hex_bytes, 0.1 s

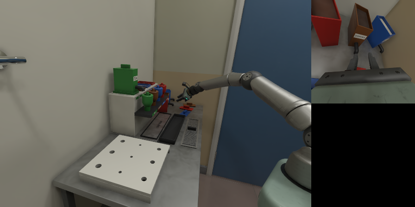R 202 346 1202, -57 59 57, 28 -51 81, 31. Base. Camera 437, 1 31 95, 100 -3 0

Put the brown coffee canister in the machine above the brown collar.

81D79A87D7DB82C788B72800800800
